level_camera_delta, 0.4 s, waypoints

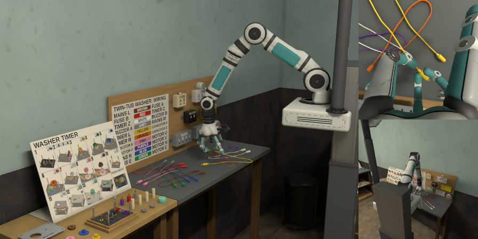R 159 663 2179, 7 100 2, -98 7 -17, 21, tips 0 -17 133, 113 -37 129, 12 15 134, -12 15 134, -113 -36 129. Base. Camera 721, 0 22 97, 100 0 0

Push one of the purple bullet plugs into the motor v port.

R499440497498504506484t500500501i500500500m493498496r507499497l500500500
